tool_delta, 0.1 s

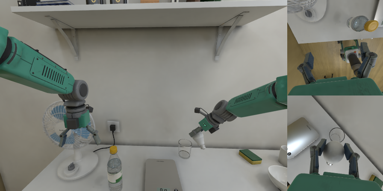R 285 363 631, -35 79 50, 82 0 57, 51. L -245 299 432, 0 100 0, 100 0 8, 116. Base. Camera 559, 0 23 97, 100 0 0

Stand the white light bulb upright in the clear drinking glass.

R529504505498530502494 L500500500500500500500
